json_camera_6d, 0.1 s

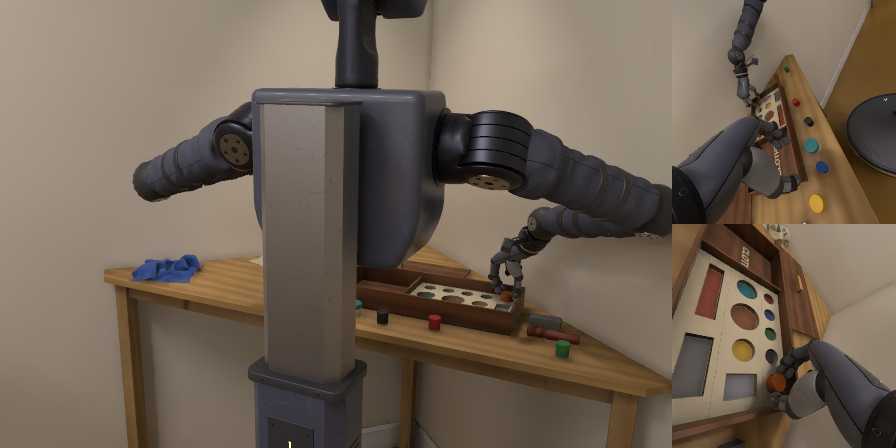R 423 164 1449, 14 94 32, -54 -20 82, 28, tips 14 25 124, 24 68 125, 6 68 125, -10 43 57, -22 42 52. L -24 25 1409, -1 97 24, -96 -8 26, 46, tips 15 -16 124, 23 -77 126, 6 -77 125, -10 -40 66, -21 -39 60. Base. Camera 550, 1 -97 -24
{"right": {"position": [0.423, 0.164, 1.449], "rotation": [-0.834, 0.281, -0.475, -0.535, -0.200, 0.821], "gripper": 0.028, "thumb": [0.014, 0.025, 0.124], "index": [0.024, 0.068, 0.125], "middle": [0.006, 0.068, 0.125], "ring": [-0.010, 0.043, 0.057], "little": [-0.022, 0.042, 0.052]}, "left": {"position": [-0.024, 0.025, 1.409], "rotation": [-0.273, 0.226, -0.935, -0.962, -0.075, 0.263], "gripper": 0.046, "thumb": [0.015, -0.016, 0.124], "index": [0.023, -0.077, 0.126], "middle": [0.006, -0.077, 0.125], "ring": [-0.010, -0.040, 0.066], "little": [-0.021, -0.039, 0.060]}, "base": [0.000, 0.000, 0.000]}

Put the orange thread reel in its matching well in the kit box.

{"right": {"position": [0.423, 0.159, 1.448], "rotation": [-0.834, 0.281, -0.475, -0.535, -0.199, 0.821], "gripper": 0.029, "thumb": [0.014, 0.025, 0.124], "index": [0.024, 0.068, 0.125], "middle": [0.006, 0.070, 0.125], "ring": [-0.010, 0.043, 0.057], "little": [-0.021, 0.041, 0.052]}, "left": {"position": [-0.024, 0.025, 1.409], "rotation": [-0.273, 0.225, -0.935, -0.962, -0.076, 0.263], "gripper": 0.046, "thumb": [0.015, -0.016, 0.124], "index": [0.023, -0.077, 0.125], "middle": [0.006, -0.077, 0.125], "ring": [-0.010, -0.040, 0.066], "little": [-0.021, -0.039, 0.060]}, "base": [0.000, 0.000, 0.000]}
